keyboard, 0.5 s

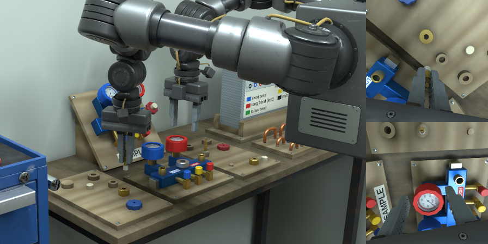R 23 481 1558, -1 100 0, 83 1 -55, 56. L -117 520 1391, 0 100 1, -97 0 24, 8. Base. Camera 595, 1 29 96, 100 -4 0

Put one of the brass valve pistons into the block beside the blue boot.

R> d53 f27 w62 e29 x38 L> d74 r12 w13 x8
